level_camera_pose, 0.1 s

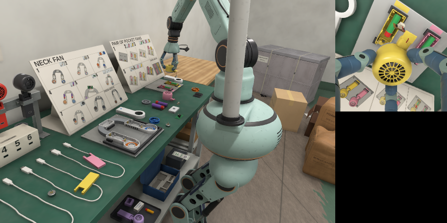R 47 391 1423, -2 100 0, -43 -1 -90, 47, tips 0 -31 146, 28 16 146, -27 16 146. Base. Camera 1315, 4 44 90, 100 -8 0
R512598606498600500457499410047t500500500i500500500m500500500 B500500500

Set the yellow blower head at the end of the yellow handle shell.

R512598605498600500457499410032t500514496i480490492m519489492 B502483500
